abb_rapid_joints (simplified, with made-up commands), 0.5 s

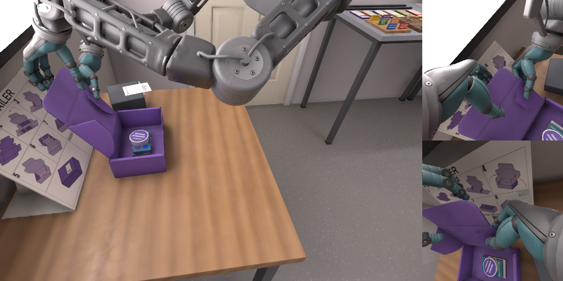R joints 39 10 -39 75 54 -62 73, 614 65 873, -21 87 -45, 82 -9 -57, 1, tips 14 28 124, 21 44 123, 4 45 123, -12 48 119. L joints 58 25 -48 81 54 -77 4, 650 107 956, -7 5 -100, -81 58 8, 74, tips 15 -2 124, 21 -91 126, 4 -92 125, -13 -92 122. Torso joints 327. Base. Camera 501 725 1275, -26 -67 -69, -94 34 2
T_ROB_R: MoveAbsJ [39.2,10.2,-39.2,75.4,53.8,-61.5,72.7], v10, fine, tool0;
T_ROB_R: g_MoveTo 1.4;
T_ROB_R: Set_thumb [14.3,27.7,123.6];
T_ROB_R: Set_index [20.7,43.7,123.3];
T_ROB_R: Set_middle [4.0,44.5,123.3];
T_ROB_R: Set_ring [-12.2,47.6,119.3];
T_ROB_L: MoveAbsJ [58.5,25.2,-48.0,81.4,54.0,-77.1,3.9], v10, fine, tool0;
T_ROB_L: g_MoveTo 74.4;
T_ROB_L: Set_thumb [15.4,-1.9,124.4];
T_ROB_L: Set_index [21.4,-91.0,125.5];
T_ROB_L: Set_middle [3.5,-91.6,125.3];
T_ROB_L: Set_ring [-12.7,-91.8,121.9];
Set_torso [326.8];
Set_base [0.0,0.0,0.0];

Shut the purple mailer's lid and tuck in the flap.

T_ROB_R: MoveAbsJ [38.7,10.2,-39.6,75.5,53.2,-61.4,73.0], v20, fine, tool0;
T_ROB_R: g_MoveTo 0.0;
T_ROB_R: Set_thumb [12.4,57.7,111.7];
T_ROB_R: Set_index [19.5,37.4,120.3];
T_ROB_R: Set_middle [6.6,29.6,112.5];
T_ROB_R: Set_ring [-12.2,47.4,119.2];
T_ROB_L: MoveAbsJ [50.5,34.9,-44.9,100.1,52.4,-72.9,11.2], v150, fine, tool0;
T_ROB_L: Set_thumb [15.4,-1.8,124.5];
T_ROB_L: Set_index [21.3,-91.1,125.5];
T_ROB_L: Set_middle [3.5,-91.8,125.3];
T_ROB_L: Set_ring [-12.6,-91.7,121.6];
Set_base [0.1,0.0,0.0];
